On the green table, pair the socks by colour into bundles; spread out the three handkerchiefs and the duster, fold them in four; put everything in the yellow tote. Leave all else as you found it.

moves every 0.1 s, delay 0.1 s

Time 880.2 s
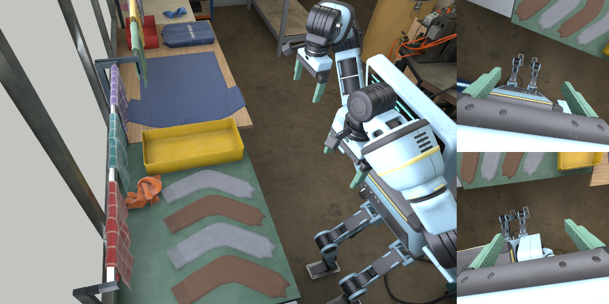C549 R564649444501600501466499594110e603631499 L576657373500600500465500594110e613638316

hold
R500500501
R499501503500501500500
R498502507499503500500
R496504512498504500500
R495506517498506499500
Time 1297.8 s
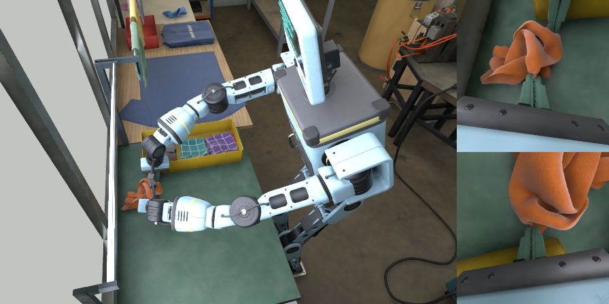C549 R428774448490599504403491476002e491694491 L427769417466573560594531515002e519711372

hold
R501497500501500501500 L500497500500499500500
R501491500 L501493499499499500500
R501483500500500502500 L503488498498499500500
R502478499499500503500 L505483497497498500500e503495475
R502474498499500504500 L506480496497498501500e503492472
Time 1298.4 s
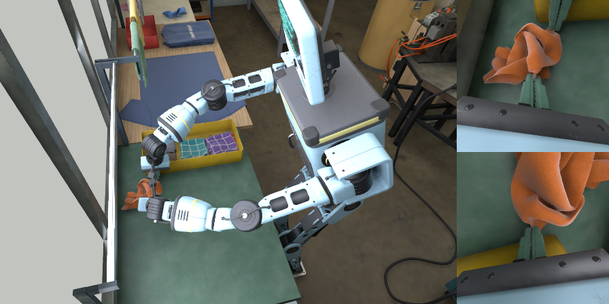C549 R428770448488599505403489476002e490691494 L427766416465574558594532515002e520711368

R501473498498500505500 L507478494496497501500
R500472498497500506500 L508476490494496502500
R500473498496499506500 L509476487493496502500
R501473497495499506500e499480519 L509476485493496502500
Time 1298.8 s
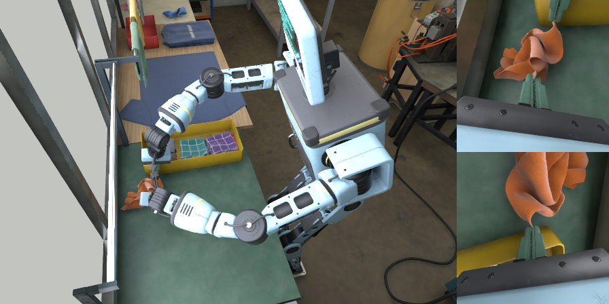C549 R429760447481598502404482476002e488683503 L430758414462576552592534518002e522707355

R501474496495499507500e500480518 L509476484493496503500
R502475495495499507500e501483517 L508476484493497503500
R502475495495499507500e501485515 L508476484494497503500
R501475495495499506500 L508476484494496504500
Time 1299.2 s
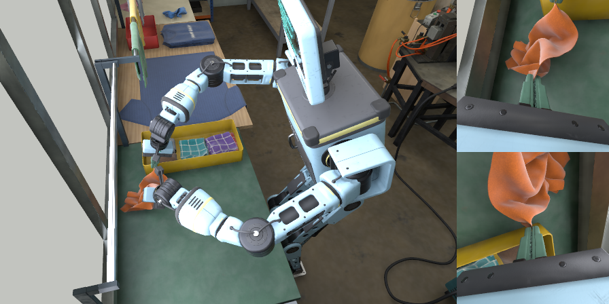C549 R429747446470595494408470477002e488675511 L434747407455580540589541519002e525700345

R502476494496499506500 L508477484495496504500
R503476493496499506500 L508477484495497504500
R503476492496498507500 L507475484495497504500
R503477492496499507500 L507477484495497504500
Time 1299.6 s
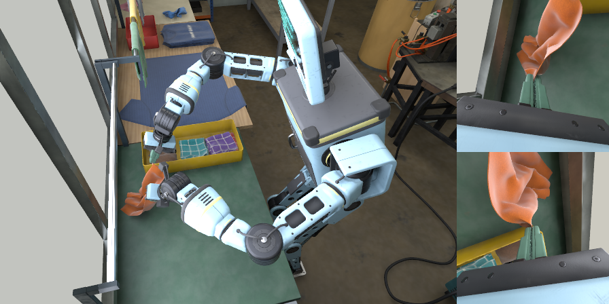C549 R430736443462591487411460478002e488669516 L438736400448580530586548520002e529695337

R503477491496499506500 L507476485495497504500
R503476491496498506500e503487506 L508476485495497504500
R503476491496498507500e503486505 L507476485494497504500
R504476491496499506500e503487504 L507476486495497504500
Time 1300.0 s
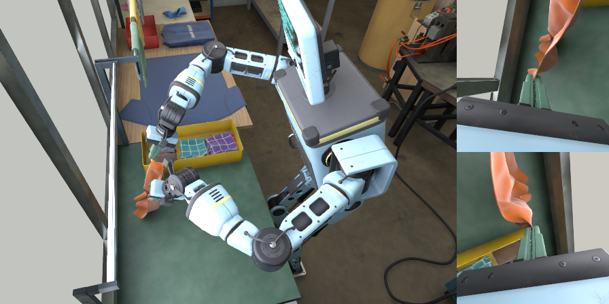C549 R432726439453586481416450478002e489664519 L441725393442579522582554520002e532689331

R504475491496499505500 L507475487496497504500
R503474490497499506500 L506475487496498505500e508485489
R504475490497499506500 L506474488497498505500
R504474489497499506500 L507474488497498504500
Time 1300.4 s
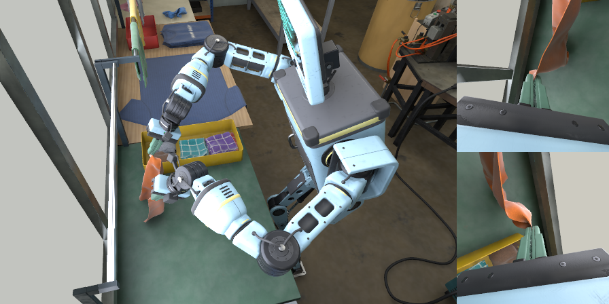C549 R433717436447581475421443480002e491659520 L444716388437577515578560520002e535684327

R504473489497499506500 L506473488497498504500
R505473489498499505500 L506474488497498504500
R505474489498498505500 L506474489497498505500
R505475489497498505500e503488497 L505475490497499505500
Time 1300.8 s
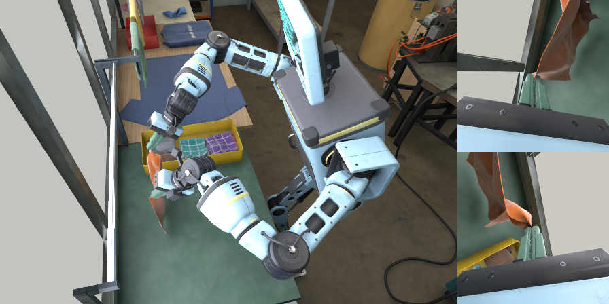C549 R435704431440575471427434482002e492655520 L447703382432572509572566519002e538679323

R504478490497499505500e502489497 L505478492497499504500
R503483492498499504500e502493496 L504483494498499503500
R502489495e502494498 L502490496498499501500
R501493497499500501500e501496498 L501494498499499501500
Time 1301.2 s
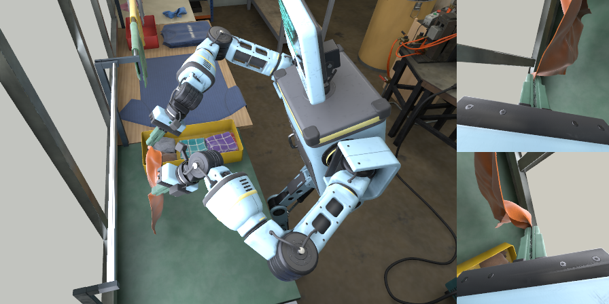C549 R437694427436569467432429483002e493651519 L449694378427568504568571517002e541675321

R500497499
L500500500
hold
hold
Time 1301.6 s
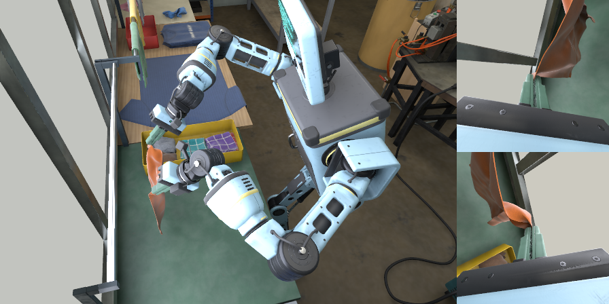C549 R437693426435569466432428483002e493650518 L449692378426568503567572517002e541674321

L500500500
hold
hold
hold
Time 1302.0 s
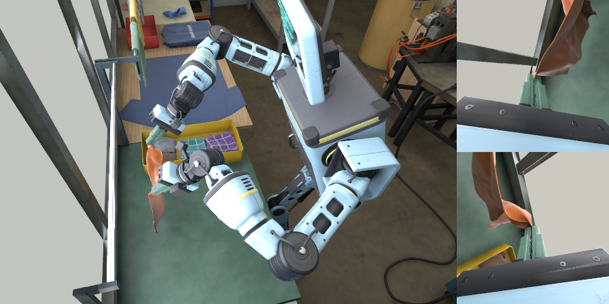C549 R437693426435569466432428483002e493650518 L449692378426568503567572517002e541674321

hold
hold
hold
hold
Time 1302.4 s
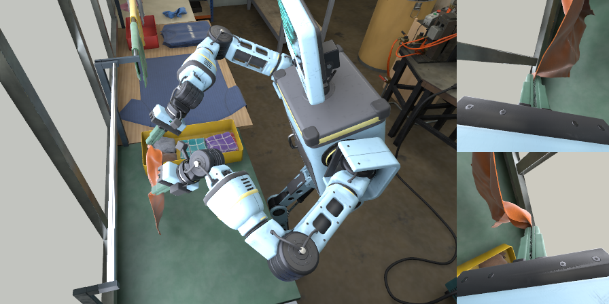C549 R437693426435569466432428483002e493650518 L449692378427568503567572517002e541674321

hold
hold
hold
hold
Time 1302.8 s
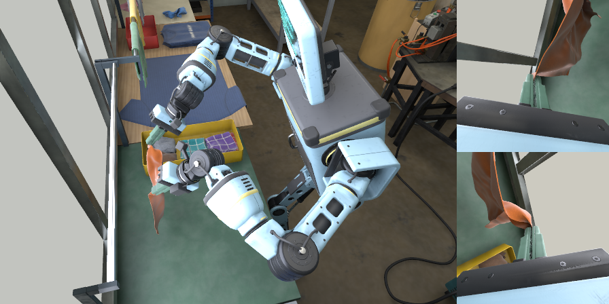C549 R437693426435569466432428483002e493650518 L449692378427568503567572517002e541674321

hold
hold
hold
hold
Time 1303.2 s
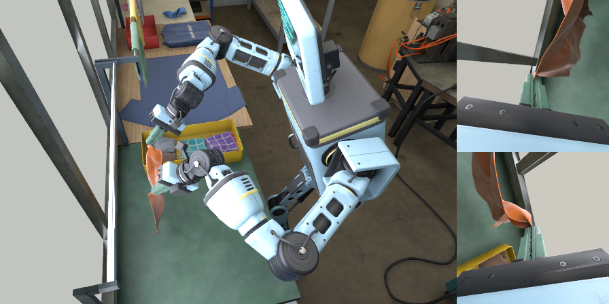C549 R437693426435569466432428483002e493650518 L449692378427568503567572517002e541674321

hold
hold
hold
hold
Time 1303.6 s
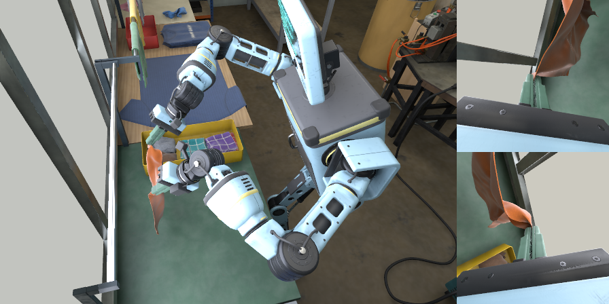C549 R437693426435569466432428483002e493650518 L449692378427568503567572517002e541674321

hold
hold
hold
hold
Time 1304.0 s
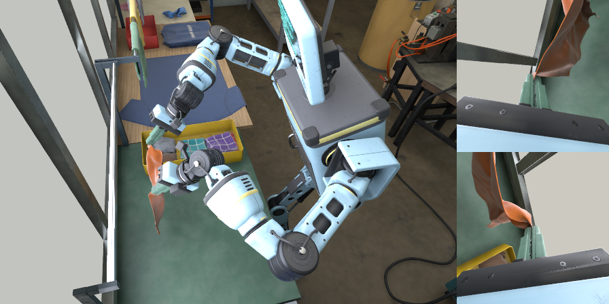C549 R437693426435569466432428483002e493650518 L449692378427568503567572517002e541674321

hold
hold
hold
hold
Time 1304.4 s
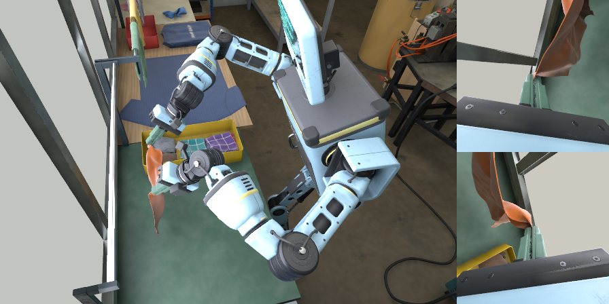C549 R437693426435569466432428483002e493650518 L449692378427568503567572517002e541674321

hold
hold
hold
hold
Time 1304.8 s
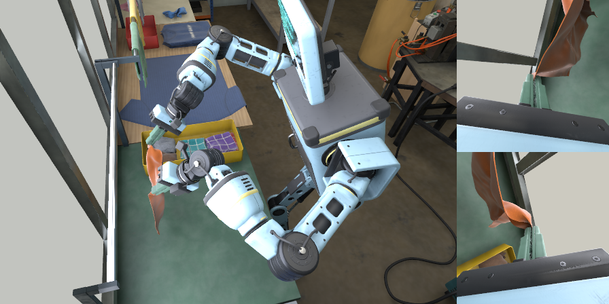C549 R437693426435569466432428483002e493650518 L449692378427568503567572517002e541674321

hold
hold
hold
R501501501501499499500 L501501500500500499500
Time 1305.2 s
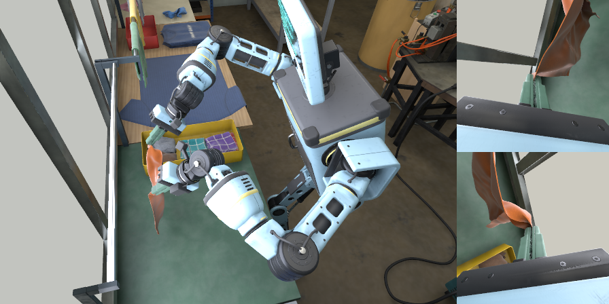C549 R437693426435569466432428483002e493650518 L449692378427568503567572517002e541674321

R502502501502499498500 L502502500501500498500
R502502502502499496500 L503503500501501497500
R503503502503498494500 L504504499501501496500
R504504503504497493500 L504504499502501495500
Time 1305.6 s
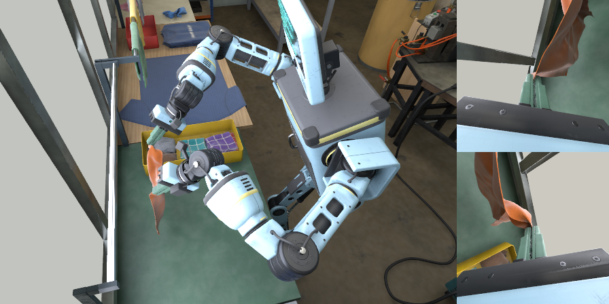C549 R438693426438571467430431481002e493650518 L450693378428570504569570518002e541674321

R505505503504496492500 L505504500502501494500
R505505503504496492500 L505505500502501494500
R504505503504497492500 L505505500502500494500
R504505503504497492500 L505505500502500494500
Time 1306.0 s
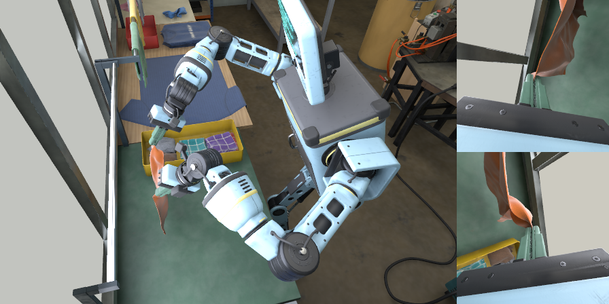C549 R440695428448580469424441473002e493650518 L452695378435575507575564518002e541674321

R504505502504497492500 L505505500502501495500
R504505503504497492500 L505505500502501495500
R504504503503497493500 L505505500501501495500
R503503502502498495500 L503503500501500496500
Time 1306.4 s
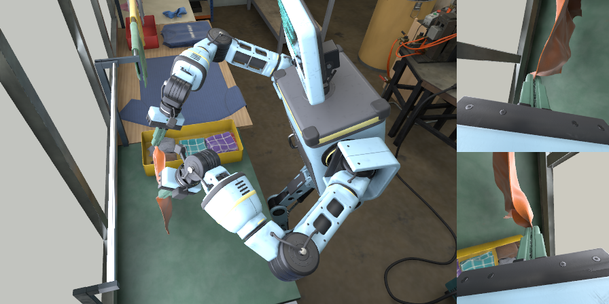C549 R441697429458586472420450467002e492651516 L454697378440579510579557520002e541675321

R502502501502499496500 L502502500501500497500
hold
hold
hold
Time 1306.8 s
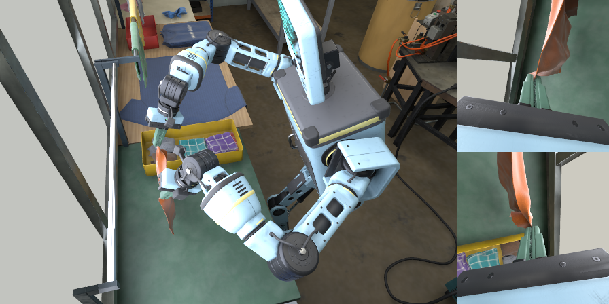C549 R443698430466590474417458463002e492652515 L455698377444582511582553520002e541675321

hold
hold
hold
hold
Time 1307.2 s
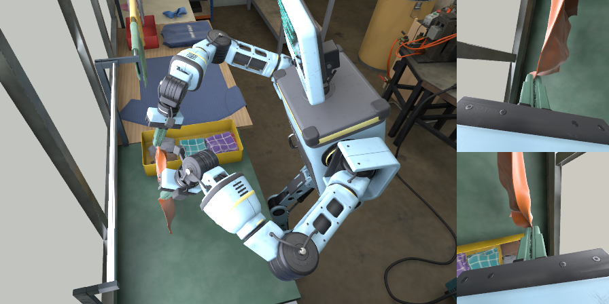C549 R443698430466590474417458463002e492652515 L455698377444582511582553520002e541675321

hold
hold
hold
hold
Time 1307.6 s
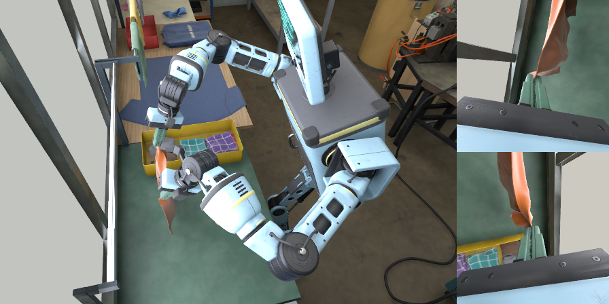C549 R443698430465590474417458463002e492652515 L455698377444582511582553520002e541675321

hold
hold
hold
hold
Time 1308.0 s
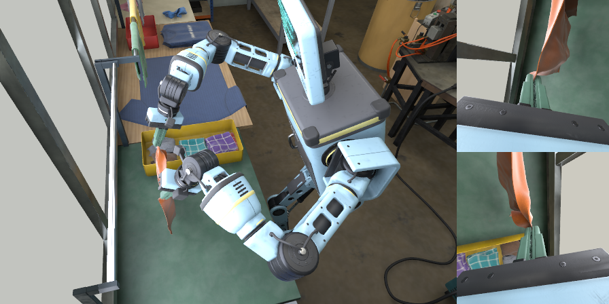C549 R443698430465590474417458463002e492652515 L455698377444582511582553520002e541675321

hold
hold
hold
R499503503 L499503503
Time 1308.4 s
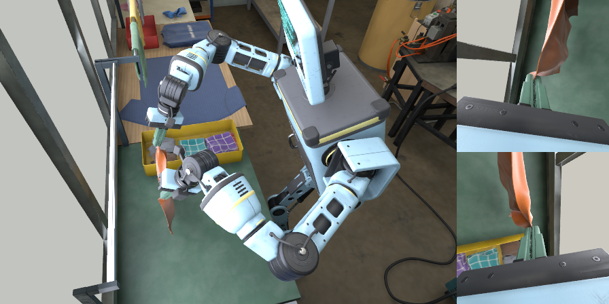C549 R443698430465590474417458463002e492652515 L455698377444582511582553520002e541675321

R498506506500500501500 L498506506500500499500
R497509509499500502500 L497509509499499498500
R497510511499500502500e501501512 L497511510499499498500
R498513511499500502500 L498513511499499498500
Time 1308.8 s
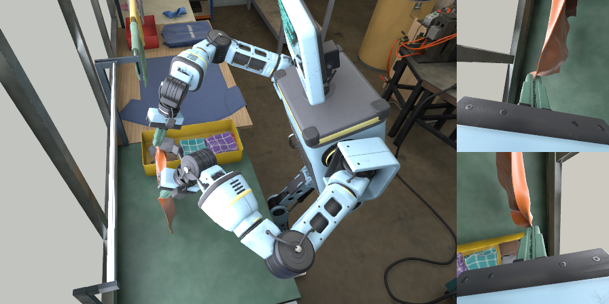C549 R442701432464589473418456463002e492653517 L455700380445583511583552520002e539675323

R499514509499500503500 L499515510500499498500e494501506
R500516507499500503500 L500515507500499498500
R501516505499500502500 L502516504499500498500
R504517502 L505517502499500498500
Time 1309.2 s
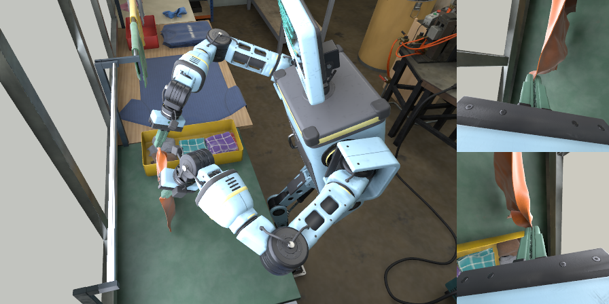C549 R441708436460587472420452464002e492655522 L454707384448585509584549521002e537676325

R507516500 L507516501
R509516500 L510516500499499499500
R511515499 L511515499
R512513497501501500500 L511513497499501500500
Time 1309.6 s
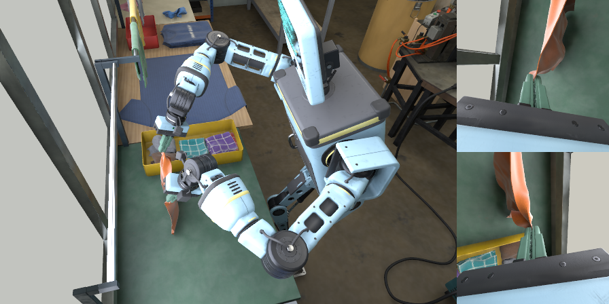C549 R444714436460587471420452464002e491658524 L457714384449586508585548521002e537679324

R513511495501502500500 L510511494500502499500
R515509493501502500500 L510510492
R515508492500503499500 L511508491499502499500
R516508492500503499500 L512508492499502499500
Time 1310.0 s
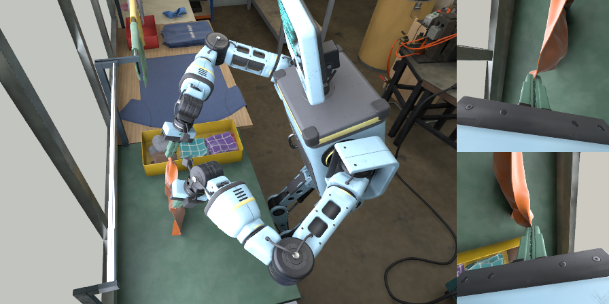C549 R450719434459587473419452466002e491659523 L462719382450586508586548519002e541682321

R516509494501502499500e499498492 L512508493499502499500
R515509496501502499500e500496495 L511509495
R515509497e499501495 L511509496500501499500
R516510498501501499500e499502497 L512509498500501498500
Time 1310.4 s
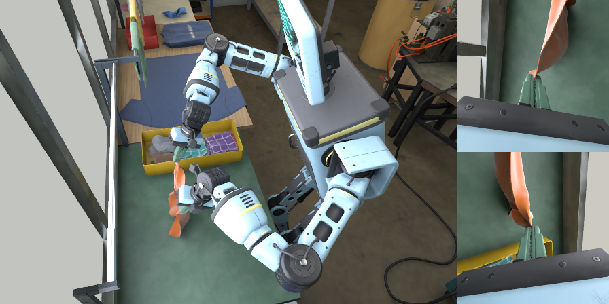C549 R457723432459588475417453469002e491658520 L467723379451587508587547516002e545683318

R516510499501502499500 L513510499499501498500
R514508500 L513509500499501499500
R513508501 L511508500
R510507501500501499500 L509506501500501499500
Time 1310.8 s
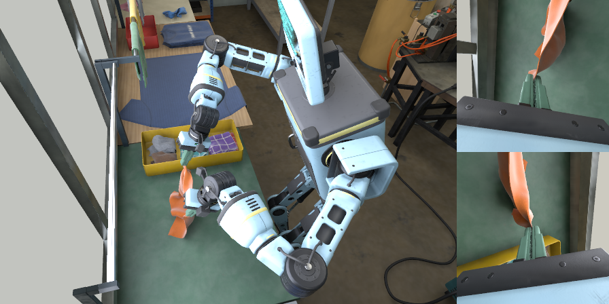C549 R464727432459588477416454470002e490659519 L473727379453588508588546515002e548685316

R507505501 L506504501
R504502500 L503502501
L501501500
R500500500
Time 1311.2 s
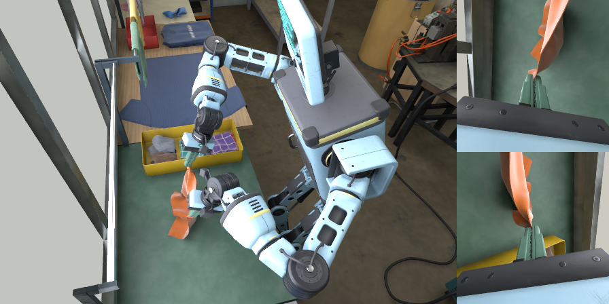C549 R466728432460589477416455471002e490660519 L475728379454588509588545514002e550686315

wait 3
R504502500 L504502500
R508505501501501500500 L508505501
R512508501 L513508502
R516511501501501499500 L517511502499500499500
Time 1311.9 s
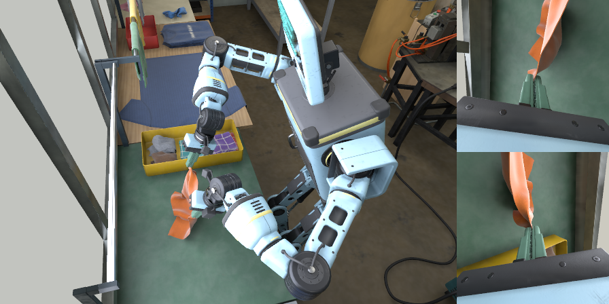C549 R469730432460589478416455471002e490660519 L477730379453588509588545514002e551686314

R519513503 L519513503499499498500
R520514503501501499500 L520514503e507502496
R520515503501501498500 L521515503500499498500
R520516502e499503495 L521515503
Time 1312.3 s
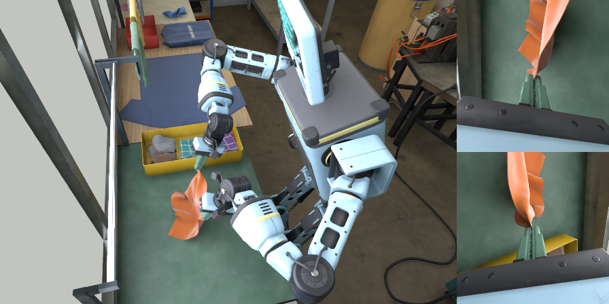C549 R477735434460590480415456472002e489663518 L485735381455589507589544515002e554688313

R519516503501501498500e499504494 L521517504499499498500
R519516503501501498500 L520516504499499497500
R519518504501501497500 L519517504499499497500
R518518503502501497500 L519518503499499497500
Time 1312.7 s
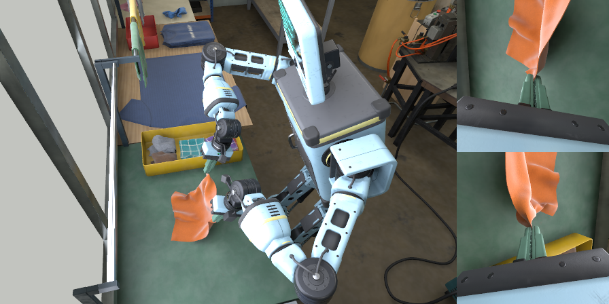C549 R485742435463591482413459473002e489665516 L494742382458590506590541516002e556690312

R518518503502502497500 L519518503499499497500
R518518503 L519518503499499497500
R517518504501501498500 L519518504499499497500
R517518504502501497500 L519518504499499496500
